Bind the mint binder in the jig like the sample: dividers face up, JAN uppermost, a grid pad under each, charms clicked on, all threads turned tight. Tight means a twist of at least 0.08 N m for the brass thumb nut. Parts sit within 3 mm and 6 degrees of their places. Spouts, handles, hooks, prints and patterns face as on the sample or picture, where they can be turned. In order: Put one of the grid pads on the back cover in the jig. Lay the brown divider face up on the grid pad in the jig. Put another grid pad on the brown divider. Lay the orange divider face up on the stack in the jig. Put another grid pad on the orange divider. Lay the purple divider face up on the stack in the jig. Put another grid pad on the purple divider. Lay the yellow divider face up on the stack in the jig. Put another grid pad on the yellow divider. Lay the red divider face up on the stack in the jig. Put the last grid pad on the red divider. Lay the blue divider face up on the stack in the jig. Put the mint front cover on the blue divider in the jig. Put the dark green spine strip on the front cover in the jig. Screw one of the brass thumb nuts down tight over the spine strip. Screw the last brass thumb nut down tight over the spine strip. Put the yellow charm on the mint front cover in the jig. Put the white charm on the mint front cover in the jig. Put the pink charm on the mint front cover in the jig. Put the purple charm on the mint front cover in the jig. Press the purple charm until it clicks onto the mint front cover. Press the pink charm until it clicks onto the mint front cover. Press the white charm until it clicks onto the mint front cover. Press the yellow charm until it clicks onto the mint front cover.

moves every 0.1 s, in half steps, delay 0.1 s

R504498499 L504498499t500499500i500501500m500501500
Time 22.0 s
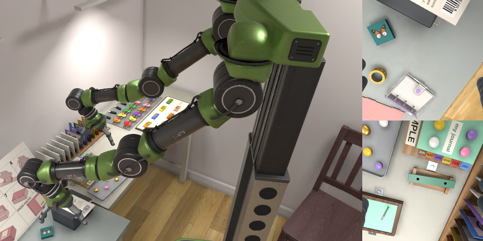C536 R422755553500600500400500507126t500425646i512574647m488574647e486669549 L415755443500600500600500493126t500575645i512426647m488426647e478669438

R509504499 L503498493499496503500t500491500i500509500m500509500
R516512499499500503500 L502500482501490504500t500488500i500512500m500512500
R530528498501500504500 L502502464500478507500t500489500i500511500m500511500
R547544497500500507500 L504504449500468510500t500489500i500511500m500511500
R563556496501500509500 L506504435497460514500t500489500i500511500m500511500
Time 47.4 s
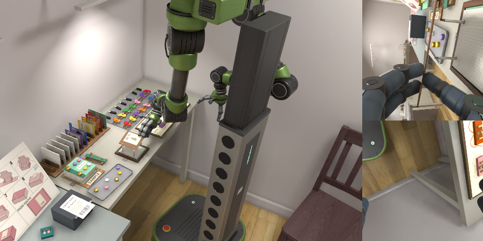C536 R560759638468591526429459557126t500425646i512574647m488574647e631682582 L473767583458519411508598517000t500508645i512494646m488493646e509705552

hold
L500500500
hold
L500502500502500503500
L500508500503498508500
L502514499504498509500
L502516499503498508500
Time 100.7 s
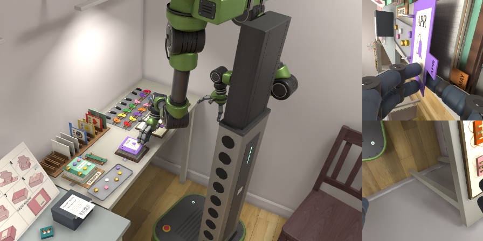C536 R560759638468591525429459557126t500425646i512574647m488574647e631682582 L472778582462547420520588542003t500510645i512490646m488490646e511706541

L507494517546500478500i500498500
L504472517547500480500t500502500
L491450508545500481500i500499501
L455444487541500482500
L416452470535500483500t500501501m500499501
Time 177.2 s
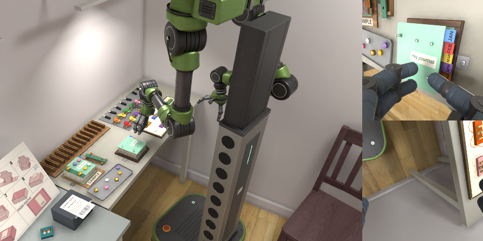C536 R560759638468591526429459557126t500425646i512574647m488574647e631682581 L468766591471581448535559573012t500515645i512486647m488487647e515706529

R502448499e500448500 L500446500e500450500
R502438499e502444499 L502438499e500446500
R502436499e502444499 L502436499e500446500
R499444498e500446500 L501444497e500446500
R499462498e498452501 L499462498e500450500
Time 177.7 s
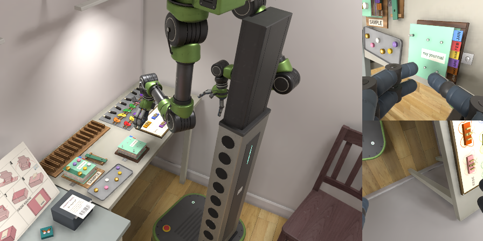C536 R560749638468591526429459557126t500425646i512574647m488574647e631673581 L468756591471581448535559573012t500515645i512486647m488487647e515698529

hold
hold
R500498500
hold
hold
Lt500503501i500497501m500496501
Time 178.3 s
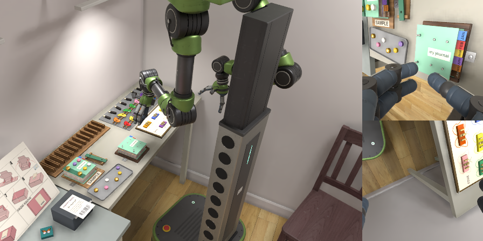C536 R560744638468591526429459557126t500425646i512574647m488574647e631667582 L467751591471581448535559573012t500515645i512486647m488486647e515691529

Lt500518505i500483505m500482504
Lt500539505i500461505m500461504
Lt500552500i500449500m500448500
Lt500542496i500456496m500457496
Lt500528494i500472494m500472494
Lm500487496
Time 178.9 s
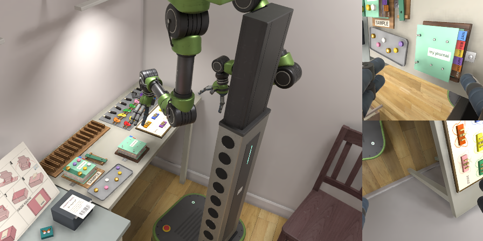C536 R560744638468591526429459557126t500425646i512574647m488574647e631667582 L467751591471581448535559573115t500567648i512435649m488435649e515691529

hold
hold
L493504493503500498500t500491500i500508500m500509500
L483510485507498495500t500488500i500512500m500512500
L465522473513498494500t500488500i500512500m500512500
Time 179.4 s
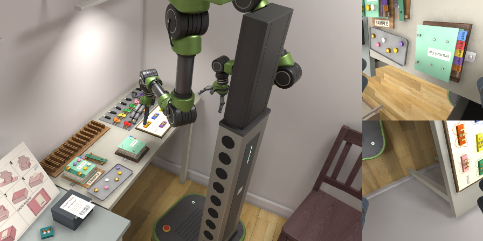C536 R560744638468591526429459557126t500425646i512574647m488574647e631667582 L467752590472581449535558573123t500571646i512431647m488431647e516691529

L448530463516496491500t500489499i500511499m500511499
L437538454520496491500t500489500i500511500m500511500
L430542448522494490500t500488500i500511500m500511500
L426546446523494491500t500488500i500512500m500512500
L424546446523494491500t500488497i500512496m500512496
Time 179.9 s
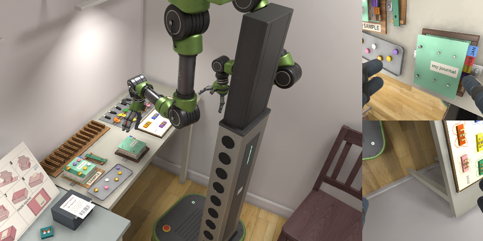C536 R560744638468591526429459557126t500425646i512574647m488574647e631667582 L456759583479589459536546581087t500553646i512449647m488448647e519691529

L423546444523494491500t500488492i500512492m500512492
L423546444525494490500t500487487i500513486m500513486
L423546444524494489500t500488486i500511487m500512487
L423546444524496489500t500489490i500510491m500511491
L424546446524496489500t500489495i500510496m500510496
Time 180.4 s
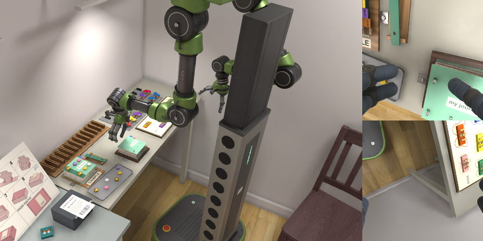C536 R560744638468591526429459557126t500425646i512574647m488574647e631667582 L440769572488596474535529589048t500534632i512469633m488469633e514691534

L424544446523494491500t500498499i500501499m500501499
L429542450523494491500t500491496i500507498m500506498
L435540452520494491500t500498500i500502500m500501500
L447536461517496493500t500491496i500507498m500507498
L458534468513498494500t500499502i500502501m500502501
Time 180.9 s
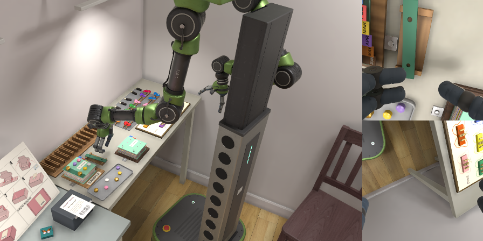C536 R560744638468591526429459557126t500425646i512574647m488574647e631667582 L425778562497599489534511594031t500524628i512476630m488476630e499690537

L474530479508498497500t500495499i500504499m500504499
L486526487t500490496i500508497m500508497
Lt500502502i500500501m500500501
Lt500504502
Li500495502
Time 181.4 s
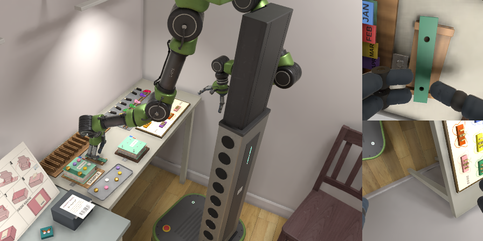C536 R560744638468591526429459557126t500425646i512574647m488574647e631667582 L421784559499600494533506594019t500518627i512482629m488482629e493689537

L501500502
hold
hold
L500512500501500502500
L500522500502500503500
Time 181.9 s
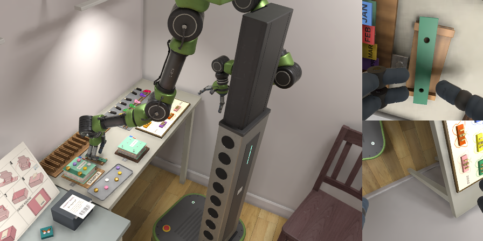C536 R560744638468591526429459557126t500425646i512574647m488574647e631667582 L421784559498600494533506594027t500522629i512478630m488479631e492689537

L502530499
L503530501
L503520501
hold
hold
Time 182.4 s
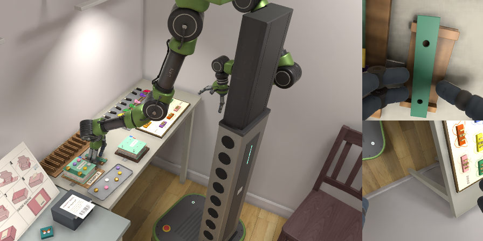C536 R560744638468591526429459557126t500425646i512574647m488574647e631667582 L421789559497600495533506594027t500522629i512478630m488479631e490689537

hold
L502500499t500496501i500504501m500504500
Li500505501m500505500
Lt500495500i500505500m500505500
Lt500495500i500506500m500505500
Lt500495500i500506500m500505500
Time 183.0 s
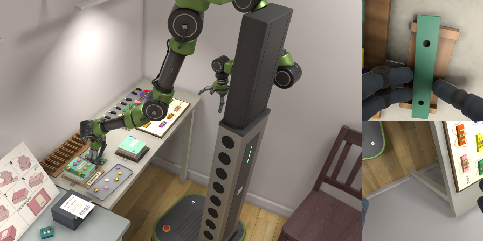C536 R560744638468591526429459557126t500425646i512574647m488574647e631667582 L421790559497600495533506594018t500518630i512483631m488483631e490689537

Lt500499500i500501500m500501500
Lt500498498i500501498m500502498
Lt500495496i500503497m500503497
Lt500495497m500503498
Lm500503499
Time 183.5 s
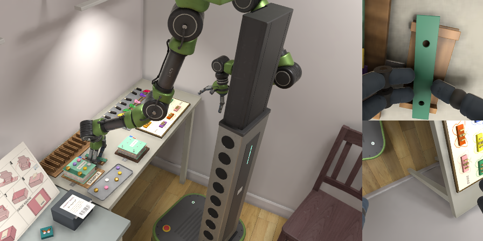C536 R560744638468591526429459557126t500425646i512574647m488574647e631667582 L421790559497600495533506594016t500517629i512484630m488484630e490689537

L500498500
L500490500
L500482500
L503468501
L503454501
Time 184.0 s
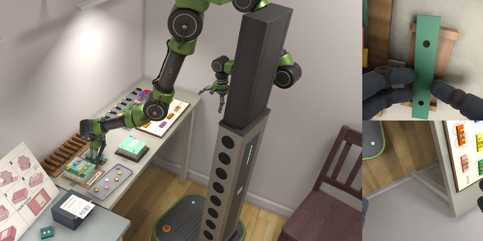C536 R560744638468591526429459557126t500425646i512574647m488574647e631667582 L420787559497600495533506594016t500517629i512484630m488484631e491689537

L509434503
L519420506
L551434518502504499500
L585458529503506498500
L611480538505510497500
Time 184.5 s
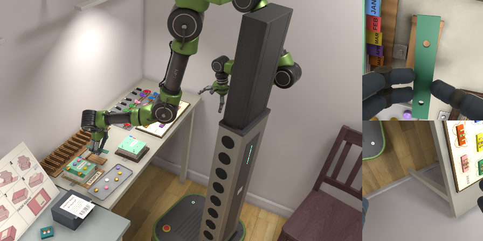C536 R560744638468591526429459557126t500425646i512574647m488574647e631667582 L425775561497600495533505594016t500517629i512484630m488484631e500691536

L622492542505510497500
L624496543505510497500
L620498541505510497500
L608500537505508497500
L590502532505508497500
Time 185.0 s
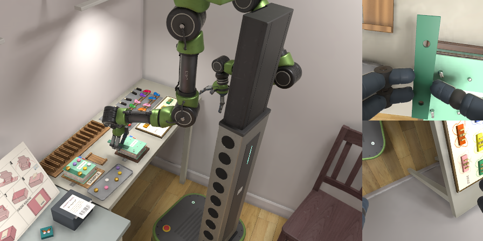C536 R560744638468591526429459557126t500425646i512574647m488574647e631667582 L449774569499600498540502592016t500517629i512484630m488484631e520691533

L565508523
L543514514
L523512509
hold
hold
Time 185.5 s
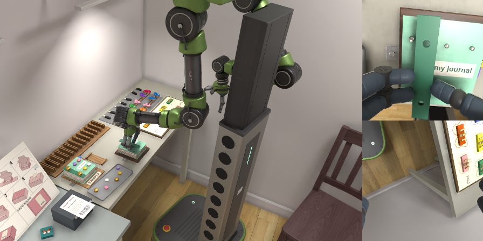C536 R560744638468591526429459557126t500425646i512574647m488574647e631667582 L461776573500600500543500590016t500517629i512484630m488484631e529690529

hold
hold
L495502489496502501500
L492502481491504504500
L490504478489504505500
L491506480489504505500
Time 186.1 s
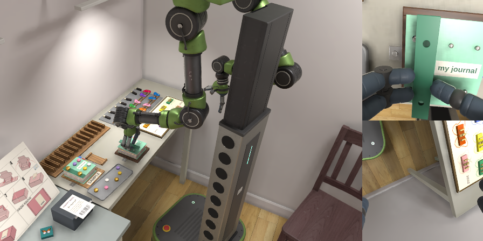C536 R560744638468591526429459557126t500425646i512574647m488574647e631667582 L460776571499600497544503590016t500516629i512484630m488484631e528690529

L493510486492502503500i500503499m500504498
L495512493
L499516498
L500518500
hold
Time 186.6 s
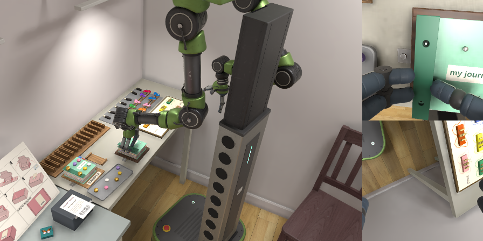C536 R560744638468591526429459557126t500425646i512574647m488574647e631667582 L459779569498600493545507589016t500517629i512484631m488484630e527690529

hold
L500502500
hold
hold
Lt500498499i500502499m500502499
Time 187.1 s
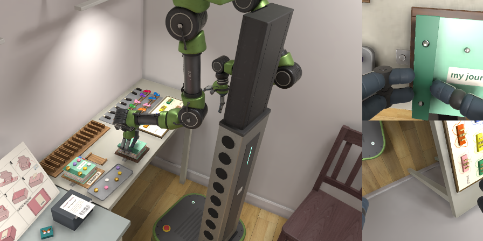C536 R560744638468591526429459557126t500425646i512574647m488574647e631667582 L459780569497600493545507589015t500516629i512483631m488484630e527690530

Lt500500501i500501500m500501500
Lt500502500i500498500m500498500
Lt500503500i500497500m500497500
Lt500504500
hold
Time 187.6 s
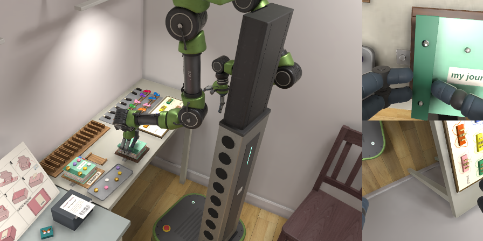C536 R560744638468591526429459557126t500425646i512574647m488574647e631667582 L459780569497600493545507589020t500518628i512481631m488481631e527690530

Lm500499500
hold
Lt500502501
L500500500t500502501
L500494500
L500488500
L498476494
L496460483
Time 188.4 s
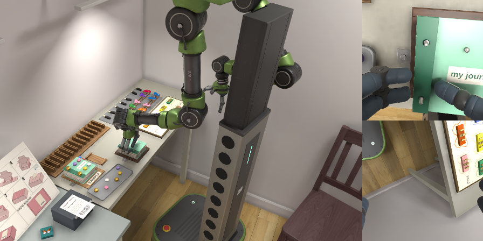C536 R560744638468591526429459557126t500425646i512574647m488574647e631667582 L459778569497600493545507589023t500521629i512480631m488481631e528690529

L490464458502502499500
L484486424503504498500
L478510394505506497500
L474524377505506497500
L472530371506506498500
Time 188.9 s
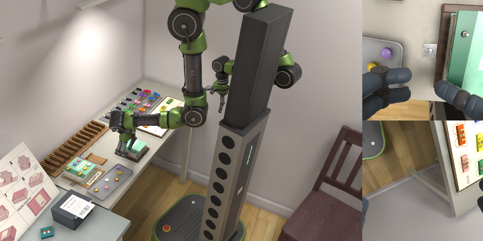C536 R560744638468591526429459557126t500425646i512574647m488574647e631667582 L455776553499600496547504588024t500521629i512480631m488481631e528690534

L472532371506506498500
L473530380503506498500
L478528394503506498500
L485528418
L490530446
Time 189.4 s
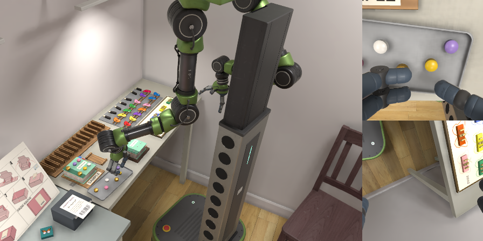C536 R560744638468591526429459557126t500425646i512574647m488574647e631667582 L450782531500600501551500586024t500521629i512480631m488481631e517691536

L494526470499502498500
hold
L499508496
hold
hold
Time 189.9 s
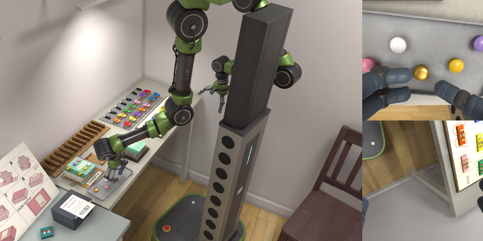C536 R560744638468591526429459557126t500425646i512574647m488574647e631667582 L449785527501600500551500586024t500521629i512480631m488481631e513691535

hold
L500510500
L500520500
L500528500
L503526501
L503518501
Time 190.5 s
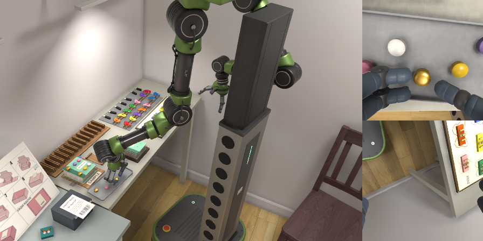C536 R560744638468591526429459557126t500425646i512574647m488574647e631667582 L449789527501600500551500586024t500521629i512480631m488481631e511691534

hold
hold
hold
Lt500496501i500504500m500504500
Li500505500m500505500
Lt500495500i500505500m500505500
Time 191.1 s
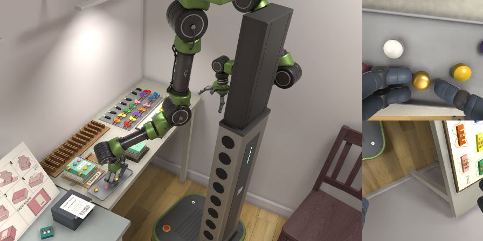C536 R560744638468591526429459557126t500425646i512574647m488574647e631667582 L449790527501600500551499586021t500520629i512482631m488482631e511691534

L500502500t500495500i500505500m500505500
Lt500495500i500505500m500505500
Lt500499500i500500499m500505500
Lt500501500i500500499m500505500
Lm500505500
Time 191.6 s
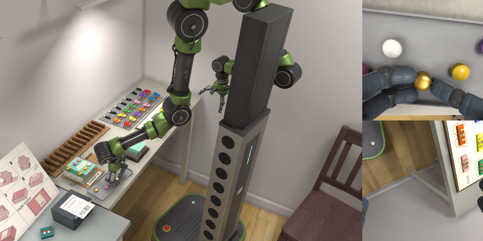C536 R560744638468591526429459557126t500425646i512574647m488574647e631667582 L449790527501600500551499586012t500516630i512485631m488489631e511691534

Lm500505500
Lt500499500m500500499
Lt500497499i500502499m500500499
Lt500496498i500503499m500500499
hold
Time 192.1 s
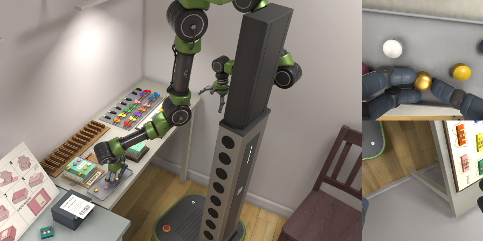C536 R560744638468591526429459557126t500425646i512574647m488574647e631667582 L449790527501600500551499586011t500516629i512485631m488492630e511691534

Lt500497499
L500498500
L500492500
L500482500
L501466504
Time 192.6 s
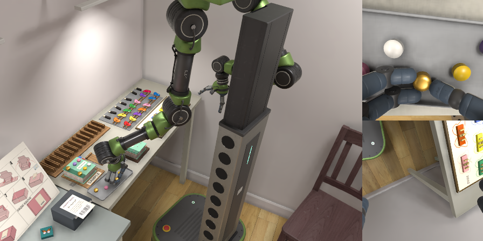C536 R560744638468591526429459557126t500425646i512574647m488574647e631667582 L449790527500600500551500586010t500516629i512485631m488492630e511691534

L503452515498496501500
L508450550493486505500
L516458586489474505500
L528466614492466506500
L539468624495460506500
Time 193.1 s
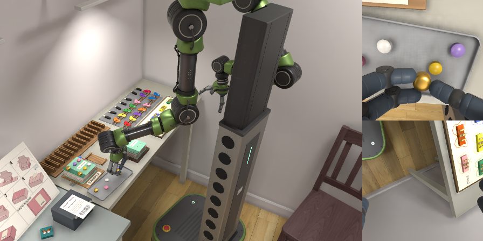C536 R560744638468591526429459557126t500425646i512574647m488574647e631667582 L450781535499600496544504590010t500515629i512485631m488492630e519691536

L551468623501458504500
L558466616506460501500
L559466600511464498500
L555468583512468496500
L544480560511476498500
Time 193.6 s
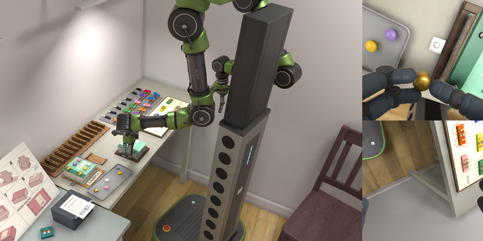C536 R560744638468591526429459557126t500425646i512574647m488574647e631667582 L461775559499600496518504598010t500515629i512485631m488492630e537688532

L533492541508484497500i500504498m500502499
L519500524
hold
hold
hold
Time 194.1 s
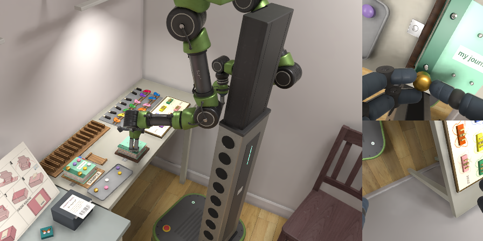C536 R560744638468591526429459557126t500425646i512574647m488574647e631667582 L466773565501600500509500600010t500516629i512485631m488493630e542687527

hold
L498502501501494502500
L497504502501486502500
L495506503501476502500
L495506503500476500500
hold
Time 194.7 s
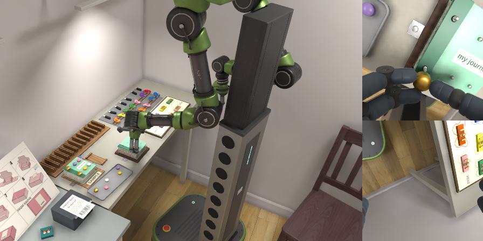C536 R560744638468591526429459557126t500425646i512574647m488574647e631667582 L466774566500600500500500600010t500516629i512485631m488493630e542686526

hold
hold
hold
L498502501500504500500
L497502502500510500500
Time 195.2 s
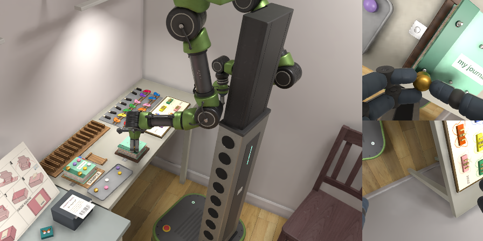C536 R560744638468591526429459557126t500425646i512574647m488574647e631667582 L465774566500600500495500600010t500516629i512485631m488493630e543686526

L495504503500514500500
L495506503500514500500m500501500
L497508502500512500500
L498510501
L498510501
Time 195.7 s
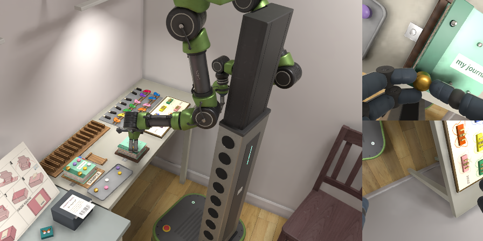C536 R560744638468591526429459557126t500425646i512574647m488574647e631667582 L464776567500600500504500600010t500516629i512485631m488492630e540687527

L500512500
hold
hold
hold
L500502500500524500500t500497499i500504498
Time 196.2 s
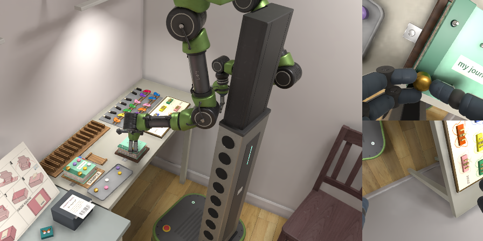C536 R560744638468591526429459557126t500425646i512574647m488574647e631667582 L465777567500600500505500600010t500516629i512485630m488492631e539687527

L499502498500550500500t500496498i500505497m500502499
L499502498500584500500t500495498
L497502499500608500500i500506497m500503499
L497500499500624500500m500502499
L497500499499632498500
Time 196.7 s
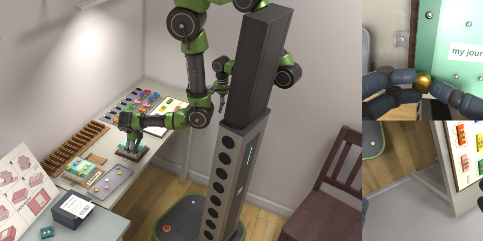C536 R560744638468591526429459557126t500425646i512574647m488574647e631667582 L464777566499600500557501582009t500515629i512485630m488493630e531689529

L497500499499634498500
L497500499499636498500
L496500501499636498500
L496500501499636498500
L497500502498634501500
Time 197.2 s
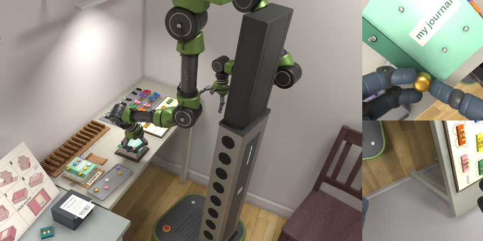C536 R560744638468591526429459557126t500425646i512574647m488574647e631667582 L464777566499600501600501501009t500515629i512486630m488493630e520691531

L498500501499634503500
L497500502498634501500
L497500502496636498500
L497500502496636498500
L497500502496636498500
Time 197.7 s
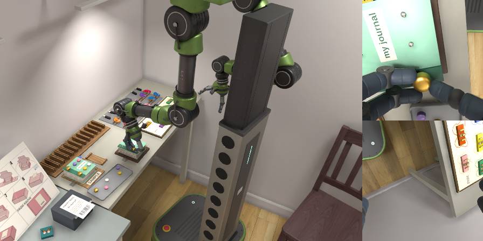C536 R560744638468591526429459557126t500425646i512574647m488574647e631667582 L463778566499600501567502425009t500515629i512486630m488493630e518691531

L498500501497636499500
L498500501498636501500
L498500501498636501500
L498500501498636501500
L499500503498634501500
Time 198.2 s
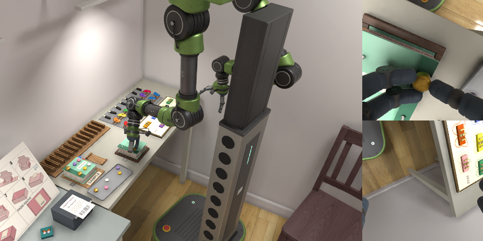C536 R560744638468591526429459557126t500425646i512574647m488574647e631667582 L463777567500600501468501405009t500515629i512485630m488493630e523690524

L501500502498634501500
L501500502499634503500
L500500500501634502500
L500500500501632502500
L502502499501628502500
